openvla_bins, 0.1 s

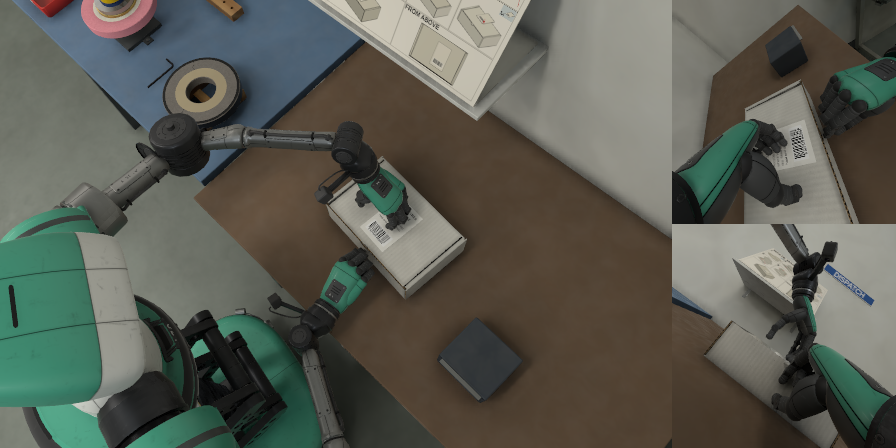R 53 76 1195, 51 -36 78, 29 -78 -55, 7, tips 15 30 125, 16 61 125, 6 43 74, -10 40 66, -22 39 60. L 86 -23 1171, -6 28 96, -82 -57 11, 59, tips 15 -9 125, 21 -84 125, 4 -82 125, -13 -85 122, -28 -87 109. Base. Camera 1183, -11 -37 -92

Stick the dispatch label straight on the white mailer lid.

128 128 128 128 128 128 24 128 128 128 128 128 128 128 128 128 128 128 128 128 128 128 124 132 127 128 128 128 160 128 128 128 128 128 128 129 128 129 128 128 128 128 128 128 128 128 128
